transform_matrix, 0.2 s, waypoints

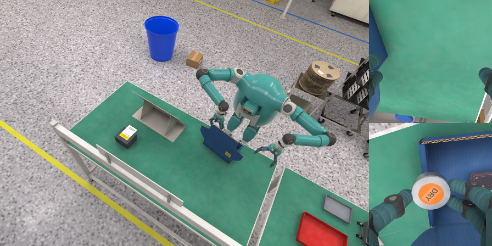R 449 -110 129, 7 1 -100, 6 100 2, 41, tips 0 -29 145, 12 29 146, -12 27 146. L 441 300 152, 34 -17 -93, 6 99 -16, 119, tips 0 69 145, 12 -67 147, -12 -68 147. Base. Camera 1404 208 1464, -50 -31 -81, -64 76 10
right matrix: -0.996 0.062 0.068 0.449 0.063 0.998 0.015 -0.110 -0.067 0.019 -0.998 0.129; gripper: 0.041; thumb: 0.000 -0.029 0.145; index: 0.012 0.029 0.146; middle: -0.012 0.027 0.146
left matrix: -0.940 0.060 0.335 0.441 0.002 0.985 -0.172 0.300 -0.340 -0.161 -0.926 0.152; gripper: 0.119; thumb: 0.000 0.069 0.145; index: 0.012 -0.067 0.147; middle: -0.012 -0.068 0.147
base: 0.000 0.000 0.000

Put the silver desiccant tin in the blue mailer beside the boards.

right matrix: -0.997 0.023 0.071 0.447 0.024 0.999 0.021 -0.058 -0.070 0.022 -0.997 0.110; gripper: 0.026; thumb: 0.000 -0.022 0.143; index: 0.012 0.022 0.145; middle: -0.012 0.023 0.145
left matrix: -0.940 0.060 0.334 0.441 0.002 0.985 -0.173 0.300 -0.340 -0.163 -0.926 0.151; gripper: 0.120; thumb: 0.000 0.070 0.145; middle: -0.012 -0.067 0.147
